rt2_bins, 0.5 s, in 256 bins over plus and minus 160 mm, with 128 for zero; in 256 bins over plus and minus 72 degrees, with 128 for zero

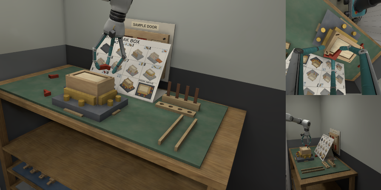R 257 -574 192, 18 18 -97, 61 75 25, 57, tips 0 -40 199, 27 16 200, -28 15 200. Base. Camera -662 -537 456, 90 -20 -39, -19 -98 8

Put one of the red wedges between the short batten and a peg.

0 98 113 59 131 125 126 194 128 128 128 128 128 128 128 128 128 128 128 128
